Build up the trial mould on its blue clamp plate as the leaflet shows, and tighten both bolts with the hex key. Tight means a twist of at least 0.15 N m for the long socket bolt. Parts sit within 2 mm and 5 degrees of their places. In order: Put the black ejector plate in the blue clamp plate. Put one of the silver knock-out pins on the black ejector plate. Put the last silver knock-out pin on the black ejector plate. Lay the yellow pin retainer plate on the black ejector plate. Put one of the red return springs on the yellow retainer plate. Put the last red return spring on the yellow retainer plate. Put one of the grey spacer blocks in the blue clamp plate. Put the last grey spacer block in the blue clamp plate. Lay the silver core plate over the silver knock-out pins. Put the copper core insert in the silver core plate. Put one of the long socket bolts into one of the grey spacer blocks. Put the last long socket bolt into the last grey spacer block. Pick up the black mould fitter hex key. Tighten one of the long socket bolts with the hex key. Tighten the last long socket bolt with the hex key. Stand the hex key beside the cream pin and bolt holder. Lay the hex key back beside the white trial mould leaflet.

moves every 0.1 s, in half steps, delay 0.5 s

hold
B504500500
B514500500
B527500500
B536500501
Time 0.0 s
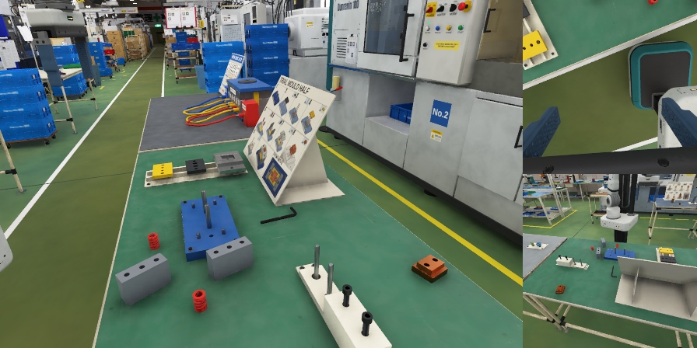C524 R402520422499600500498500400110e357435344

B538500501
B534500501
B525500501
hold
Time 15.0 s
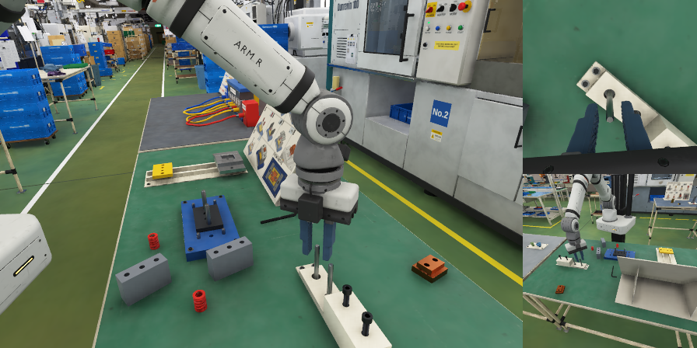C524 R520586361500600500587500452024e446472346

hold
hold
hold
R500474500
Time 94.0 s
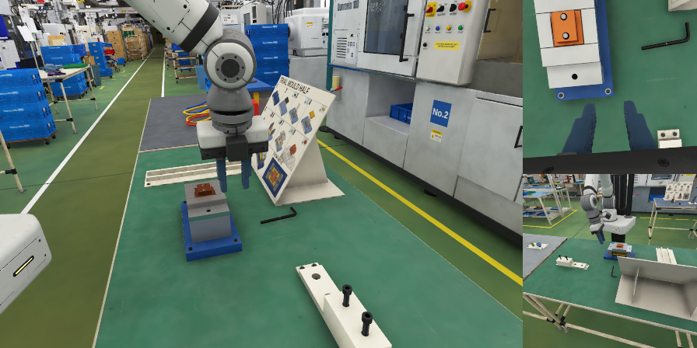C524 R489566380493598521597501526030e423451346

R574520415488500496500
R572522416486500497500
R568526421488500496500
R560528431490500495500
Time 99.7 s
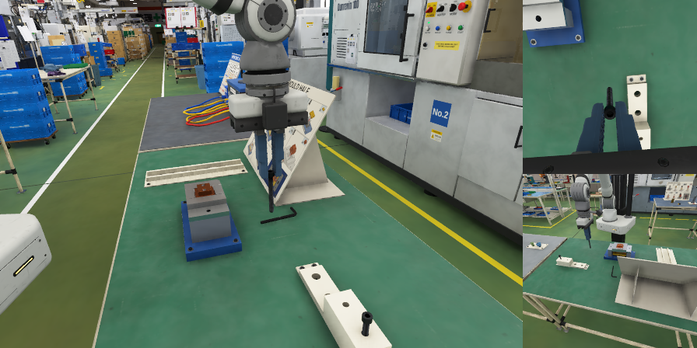C524 R498554376500600499596500526012e420450349

R431506596
R431510593501500502500
R437520587
R445530578
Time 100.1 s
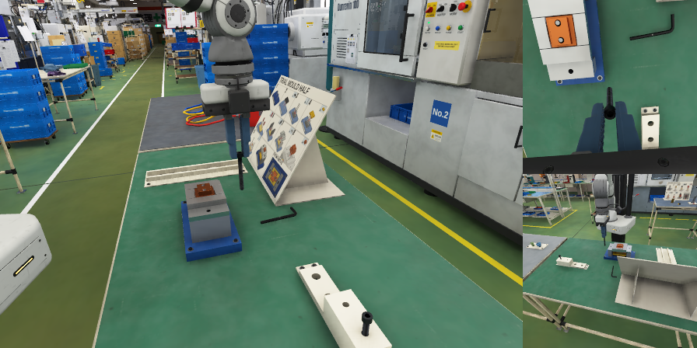C524 R485552395500600500596500526012e413447356

R462538552
R479538527
R494524509
R498510501
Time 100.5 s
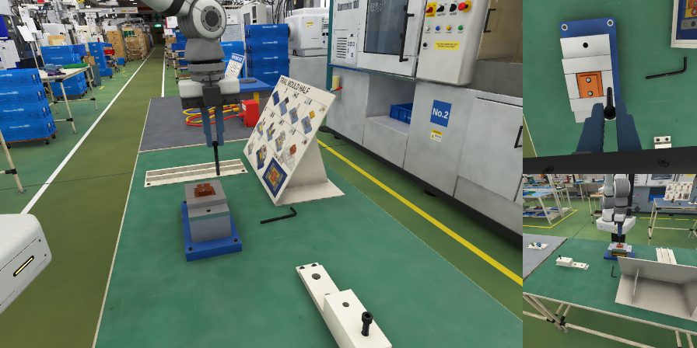C524 R471554413500600500596500526012e408448363

hold
hold
hold
hold
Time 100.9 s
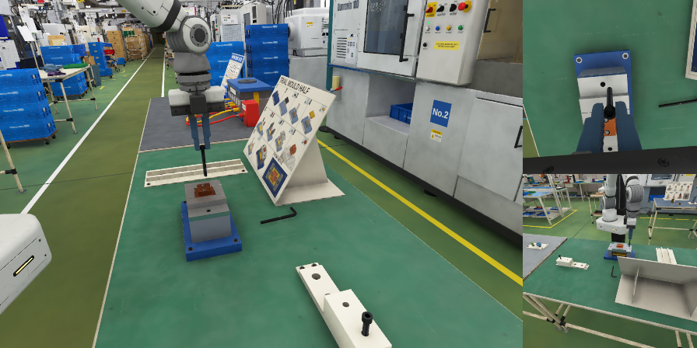C524 R464561423499600500596501526012e409450369

hold
R494502499
R492504498499500498500
R489506498
R489506498
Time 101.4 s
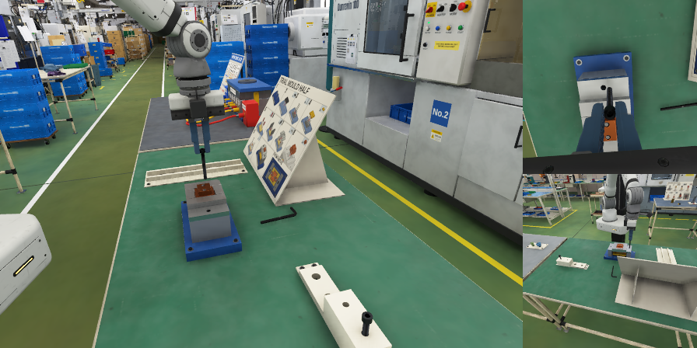C524 R464561423499600500596501526012e409450369

R492506498497500499500
R494508499
R497510499
R500512500
R502512499
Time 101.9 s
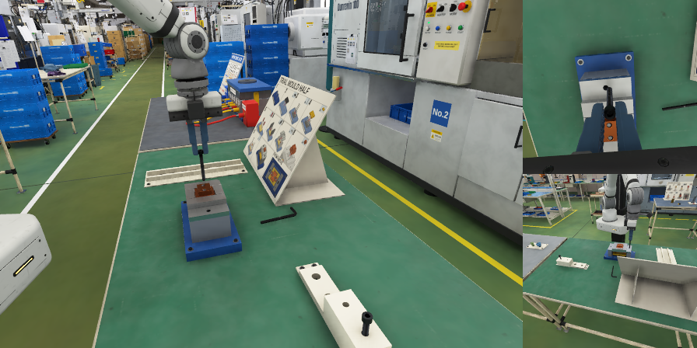C524 R462562422500600500596500526012e408450369

R500512500
R500512500
R500512500
R500512500
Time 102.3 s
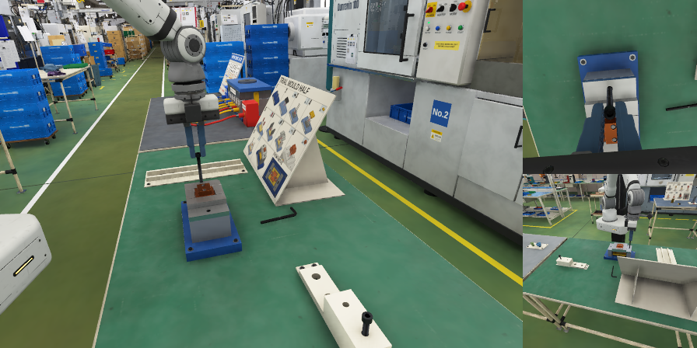C524 R461564422500600499596500526012e408450369

R500512500
R500512500
R500512500
R500512500
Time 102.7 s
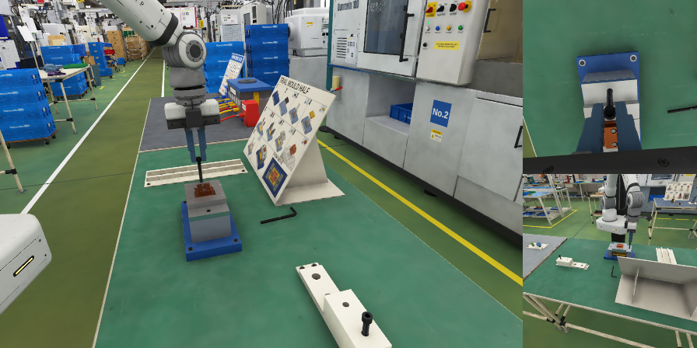C524 R461567422500600498596500526012e409451370

R500512500
R500512500
R500512500
R500510500
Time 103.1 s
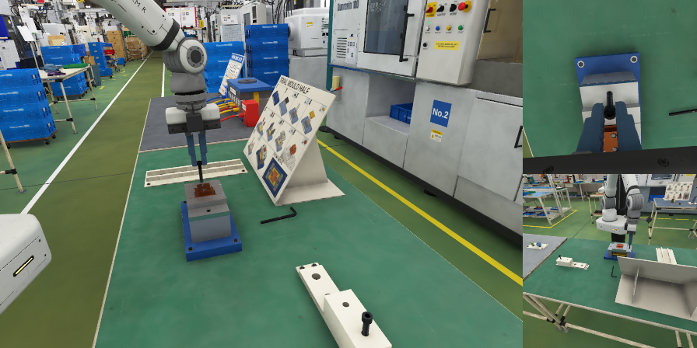C524 R461569422500600499596500526012e410452371

R499512498
R499512498
R500512500
R500512500
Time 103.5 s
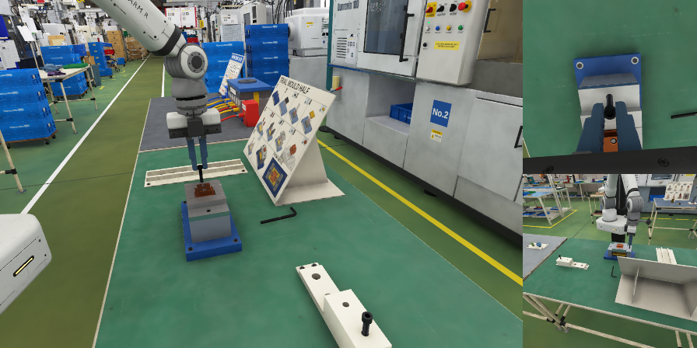C524 R461572422500600499596500526012e411453372

R500512500
R500512500
R500510500
R500512500
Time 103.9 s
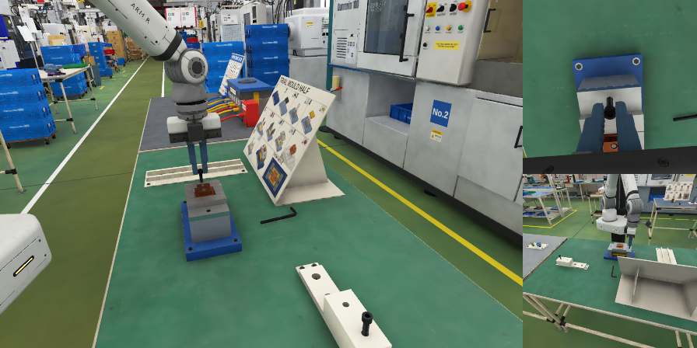C524 R461574422500600499596500526012e412454373

R500512500
R500512500
R500510500
R500508500
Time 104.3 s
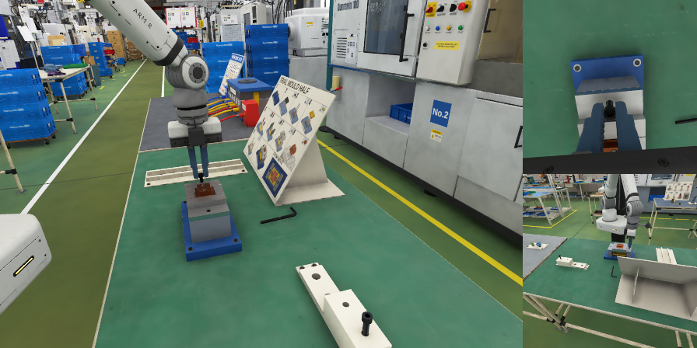C524 R461577422500600498596500526012e413455374

hold
hold
R500500500
hold
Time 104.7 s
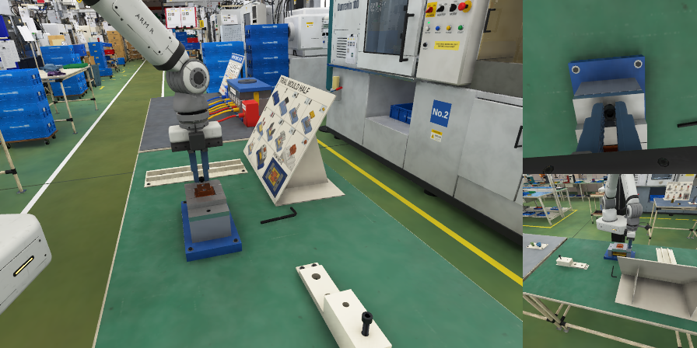C524 R461579422500600498596500526012e414456375

hold
hold
R500500500500500500511
hold
hold
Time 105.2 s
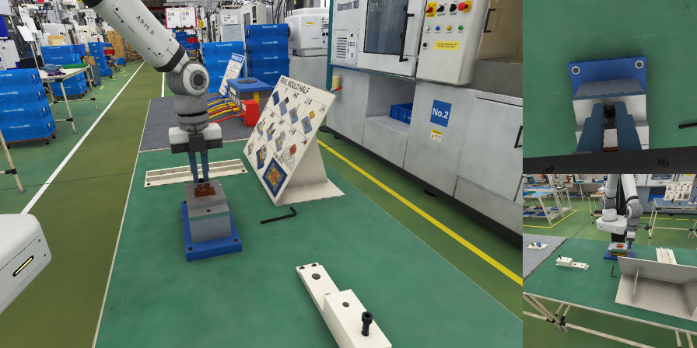C524 R461580422500600499596500526012e414456375

hold
R502492499
R506468491
R517448478
R536448449
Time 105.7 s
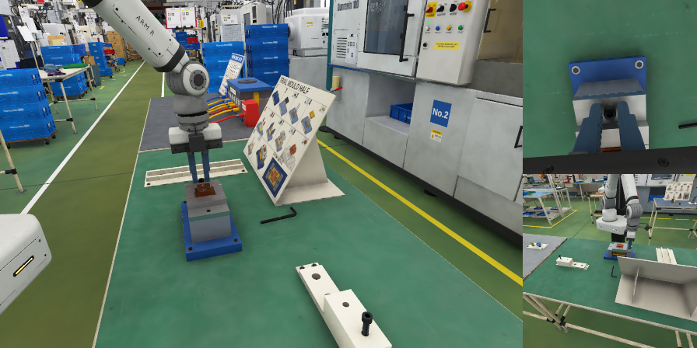C524 R461580422500600499596500526023e414456375

R555462422500500500507
R566478406
R567486403
R565490404
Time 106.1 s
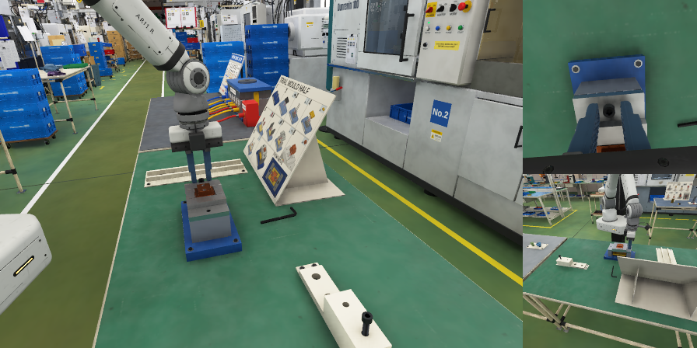C524 R462576421500600499596500526023e412454372

R568494405
R568496405500500500500
R568500405
R568502405
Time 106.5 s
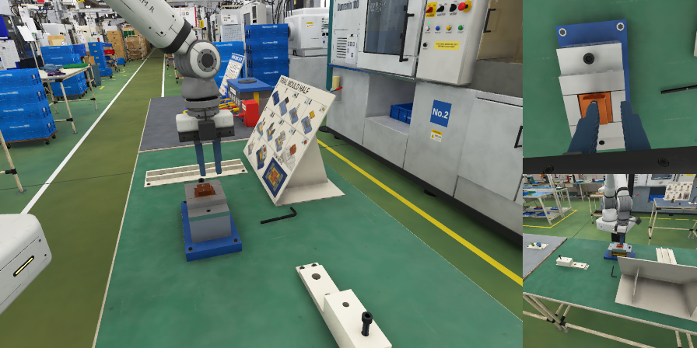C524 R475569403500600499597500526030e415451362

R568504405
R565504404
R565504404
R565508404
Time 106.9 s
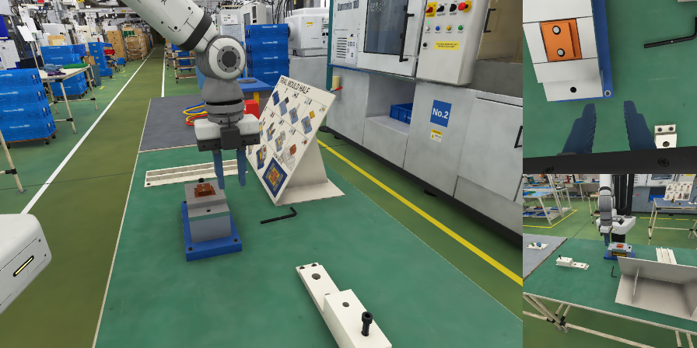C524 R486568387500600500596500526030e421452354

R568510405
R568512405
R566510406
R566512406
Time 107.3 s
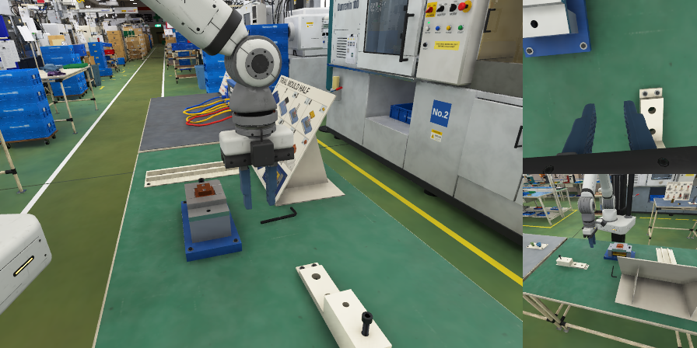C524 R500569368500600500596500526030e429455346

R564516407
R562522411
R553524424
R540526447
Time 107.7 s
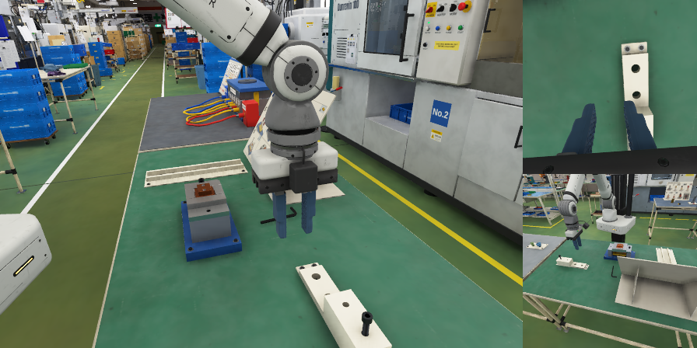C524 R513571349500600500596500526030e437461338

R523524469
R509516487
hold
hold
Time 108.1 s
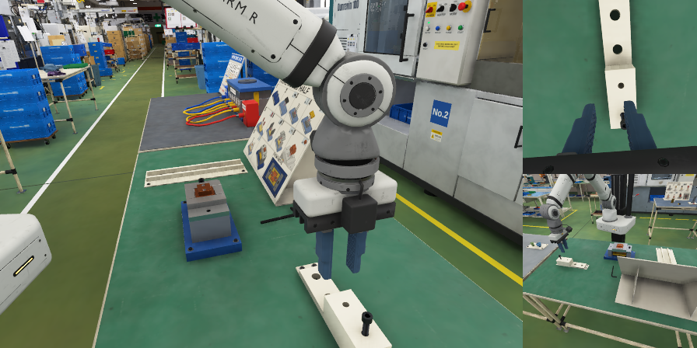C524 R526574331500600500596500526030e446470330

hold
R500512500
R500524500
R500530500
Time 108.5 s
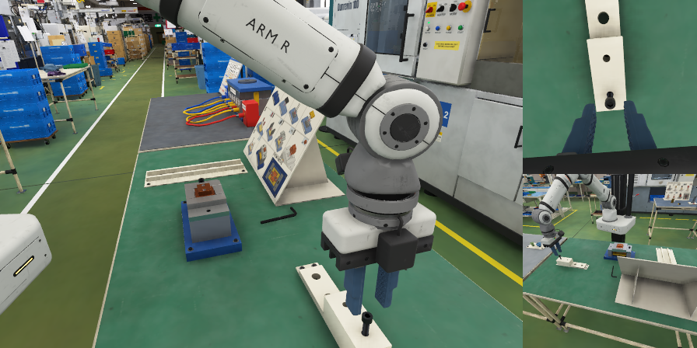C524 R531579325500600500596500526030e449474328

R500522500
R500512500
hold
hold
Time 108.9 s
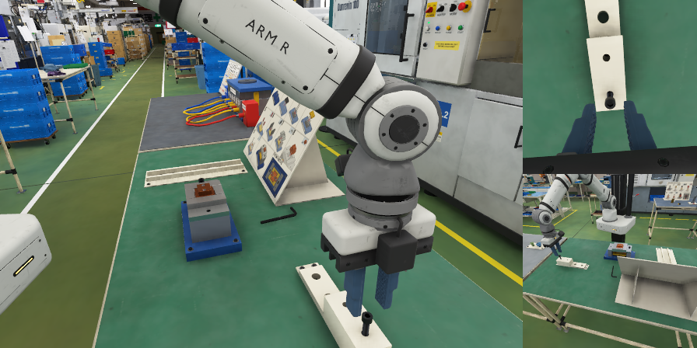C524 R530580325500600500596500526030e450475328

R500500500500500500470
hold
hold
hold
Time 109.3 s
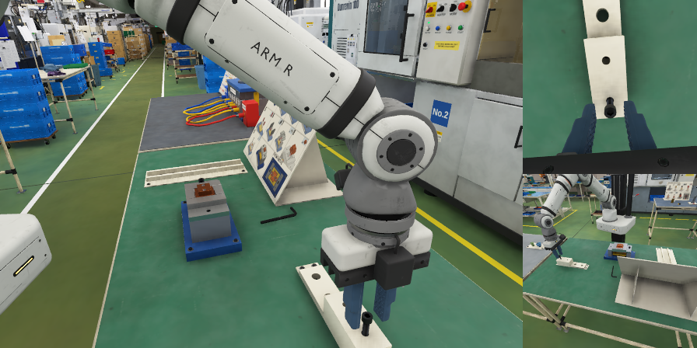C524 R531584325500600500596500526030e451476327

hold
hold
hold
hold
R498474501
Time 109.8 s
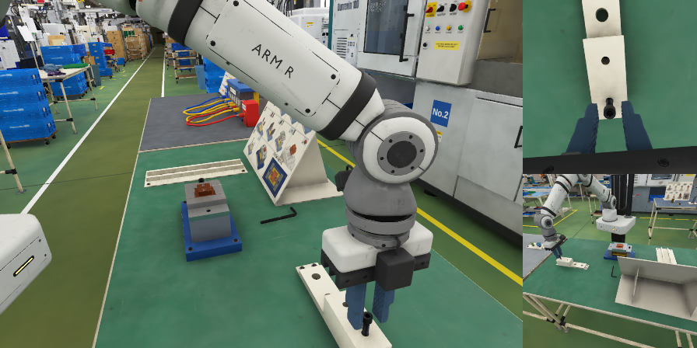C524 R531584325500600500596500526016e451477327

R498450501
R498430501
R497430502
R487434513
R473440532
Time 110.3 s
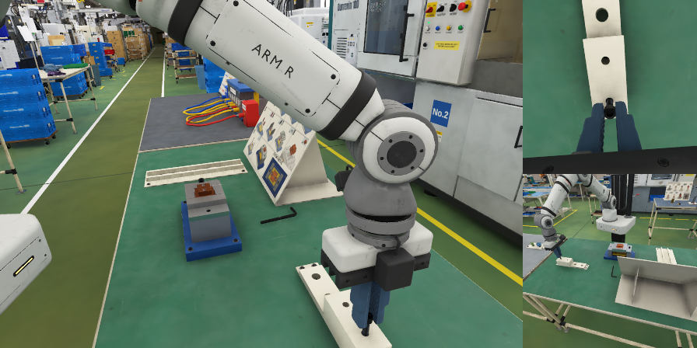C524 R531583325500600500596500526012e451476328

R451448557
R432458576
R424466586501500502500
R423472587
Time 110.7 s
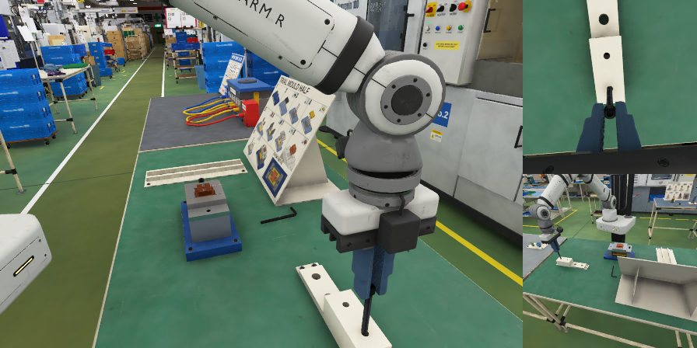C524 R530569326500600500596500526012e446470328

R423476587
R422478590
R420480591
R420484591
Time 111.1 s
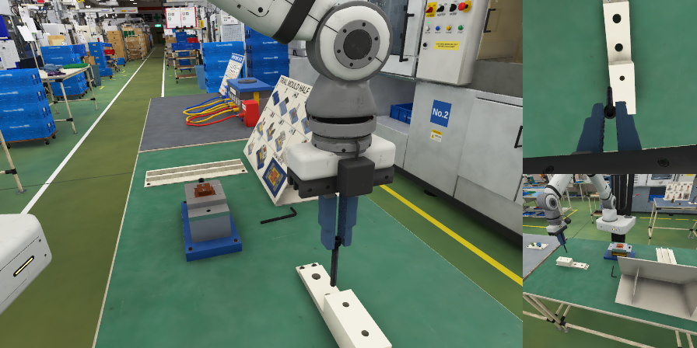C524 R518560340500600499596500526012e435459334

R422486590
R422490590
R422494590
R422502590
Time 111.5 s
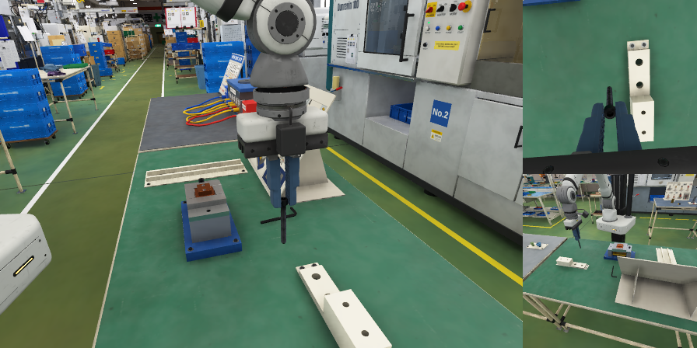C524 R502556357500600500596500526012e423450341

R426512585
R432524576
R455534552
R477538527
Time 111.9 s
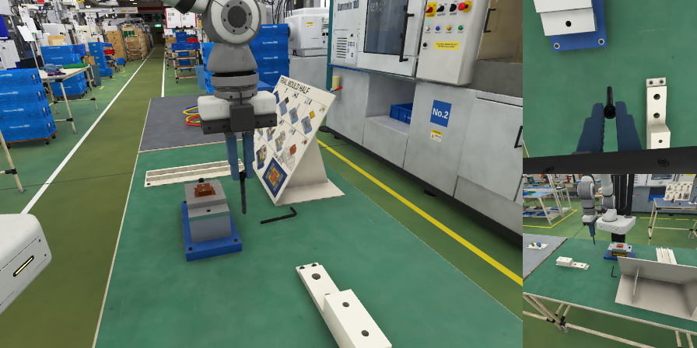C524 R486554375500600499596500526012e413445347

R494526509
R498510501
hold
hold
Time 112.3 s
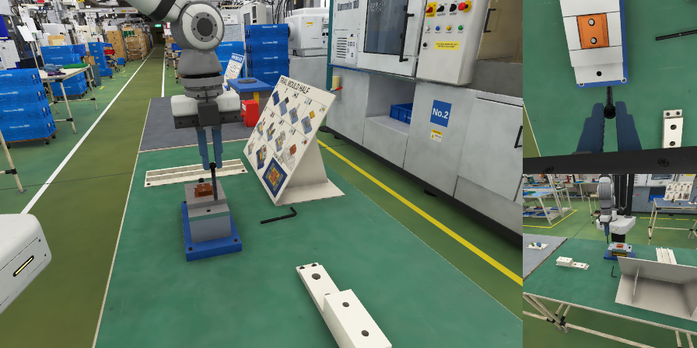C524 R473558390500600499596500526012e408444353

hold
hold
R500500500
R497502499
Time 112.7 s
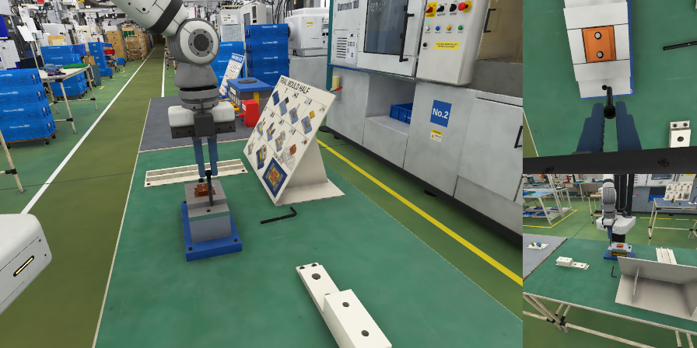C524 R472562391500600500597500526012e409445354

R494506499
R489506498499498498500
R489506498
R494508499499500498500
R499510498
R500512500
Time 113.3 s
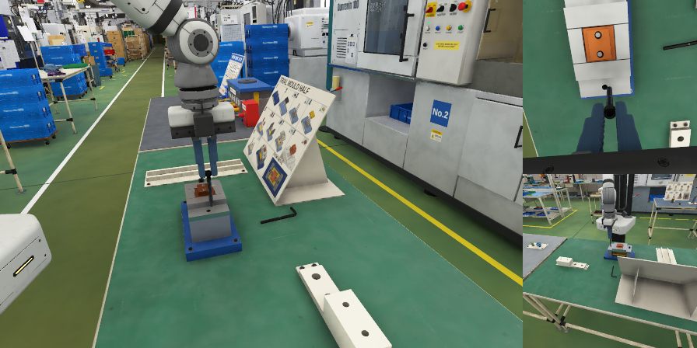C524 R472562391500600500597501526012e409445354

R500512500
R500512500
R500514500
R500512500
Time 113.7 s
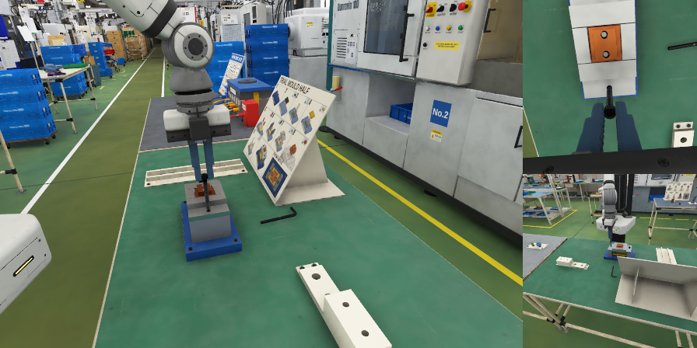C524 R471564390501600499596500527012e409445354

R498512501
R500512500
R500512500
R500512500
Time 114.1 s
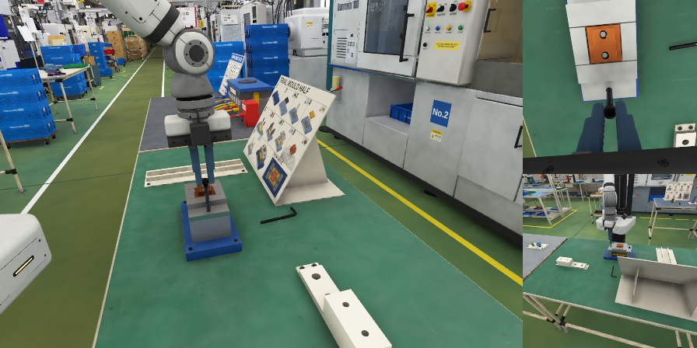C524 R471566390501600499596500527012e410446355

R500512500
R500512500
R499512498
R499512498
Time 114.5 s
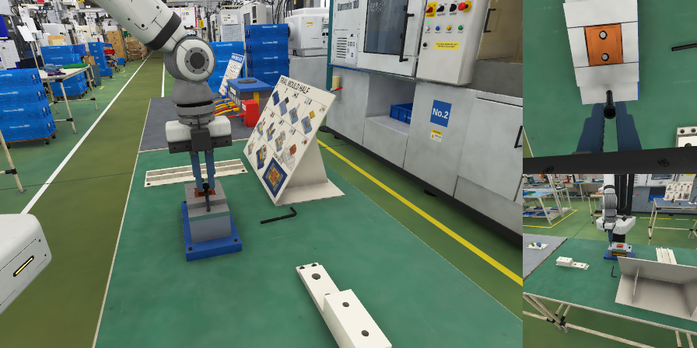C524 R471569390501600499596500527012e411447356

R500512500
R501510502
R500510500
R500512500
